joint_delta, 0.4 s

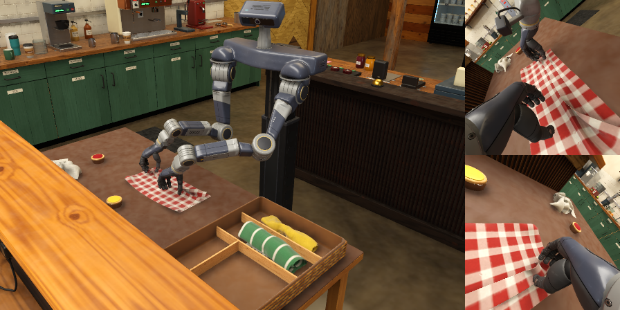R joints -23 14 27 93 -31 -78 42, 501 -277 25, 0 0 -100, 68 -73 0, 32, tips 15 23 124, 21 71 125, 4 70 125, -13 71 122, -28 72 109. L joints 6 57 -60 46 81 -66 -65, 555 -42 42, 0 -2 -100, 0 100 -2, 55, tips 15 -12 124, 21 -82 125, 4 -82 125, -12 -82 122, -28 -84 109. Torso joints 649. Base. Camera 1497 1201 964, -65 -62 -44, -69 72 0

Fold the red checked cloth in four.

R500500500500500500500485t500508500i500494500m500491500r500490500l500492499 L500500500500500500500499t500500500i500500500m500500500r500500500l500500500 B500500500
